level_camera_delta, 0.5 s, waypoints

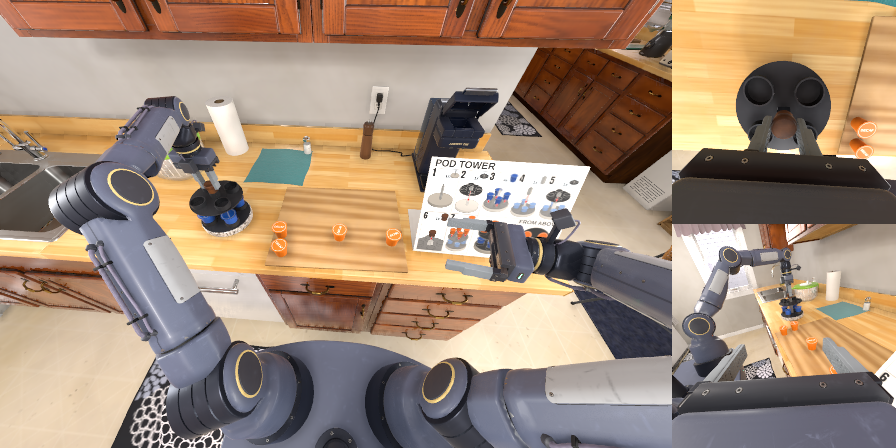R 244 384 265, -93 18 33, 35 7 93, 110. L -400 471 547, 1 100 1, 99 -1 -12, 34. Base. Camera 1547, 0 77 63, 100 0 0

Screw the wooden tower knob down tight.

R500500500500500500500 L500500499500627501494 B500500500
